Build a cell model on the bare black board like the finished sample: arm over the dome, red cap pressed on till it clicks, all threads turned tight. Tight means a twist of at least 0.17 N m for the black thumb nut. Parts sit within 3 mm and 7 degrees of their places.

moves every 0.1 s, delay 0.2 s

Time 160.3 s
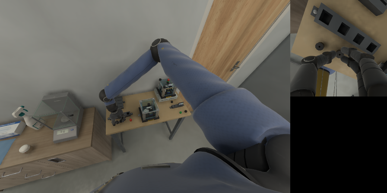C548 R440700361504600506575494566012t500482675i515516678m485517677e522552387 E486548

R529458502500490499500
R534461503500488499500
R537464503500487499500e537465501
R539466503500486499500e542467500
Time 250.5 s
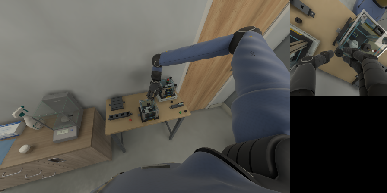C548 R516670406496600497441495419028t500474677i515524678m485525678e612540376 E486548

hold
R499499498500500500500
R499499498
hold
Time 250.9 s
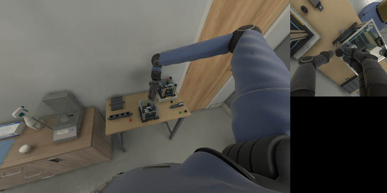C548 R517670406496600496449495414028t500474677i515524678m485525678e612540376 E486548

hold
R499500500t500505500i500492500m500494500
R499501500i500490500
R499501499499501499500t500505500i500495500m500494500
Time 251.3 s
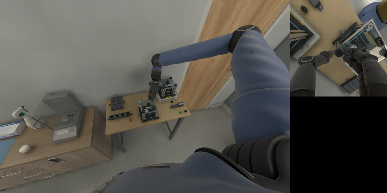C548 R516670406496600496450495414026t500475677i515523678m485524678e612540376 E486548

R499500499499502499500t500505500i500501500m500494500
R499499499500502500500t500505498i500495498m500496498
R500499499501502500500t500514494i500486495m500490496
R500499498501502500500t500521490i500480492m500485493
